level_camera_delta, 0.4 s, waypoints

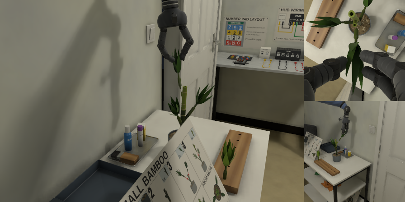R 94 224 991, 14 99 -9, -99 14 0, 20, tips 0 -22 176, 15 18 177, -15 24 178. Base. Camera 613, 0 39 92, 100 1 0

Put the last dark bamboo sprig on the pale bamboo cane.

R506504497498501501485t500521492i500483493m500482493 B500500500
